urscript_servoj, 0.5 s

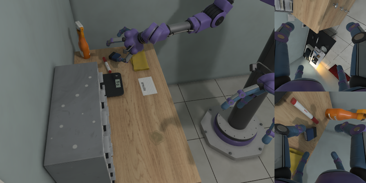R joints 29 8 70 -14 -90 138, 728 -533 97, 32 -73 -60, -48 -67 56, 123, tips 0 -71 179, 72 0 179, 0 71 179, -72 0 179. L joints 20 -5 114 37 -122 85, 660 234 229, 57 0 -82, -58 -71 -40, 195, tips 0 110 179, 110 0 179, 0 -110 179, -110 0 179. Camera 1231 365 866, -38 -55 -75, -82 58 -1
servoj([0.5025, 0.1471, 1.2205, -0.2393, -1.5645, 2.4071]) # right
rq_move(94) # right
set_thumb([0.000, -0.071, 0.179]) # right
set_index([0.072, 0.000, 0.179]) # right
set_middle([0.000, 0.071, 0.179]) # right
set_ring([-0.072, 0.000, 0.179]) # right
servoj([0.3424, -0.0955, 1.9876, 0.6421, -2.1266, 1.4783]) # left
rq_move(0) # left
set_thumb([0.000, 0.110, 0.179]) # left
set_index([0.110, 0.000, 0.179]) # left
set_middle([0.000, -0.110, 0.179]) # left
set_ring([-0.110, 0.000, 0.179]) # left

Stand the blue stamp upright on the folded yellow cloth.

servoj([0.5323, 0.1591, 1.1448, -0.2557, -1.5287, 2.4285]) # right
rq_move(97) # right
set_thumb([0.000, -0.070, 0.179]) # right
set_index([0.068, 0.000, 0.179]) # right
set_middle([0.000, 0.068, 0.179]) # right
set_ring([-0.068, 0.000, 0.179]) # right
servoj([0.3427, -0.0959, 1.9869, 0.6413, -2.1261, 1.4778]) # left
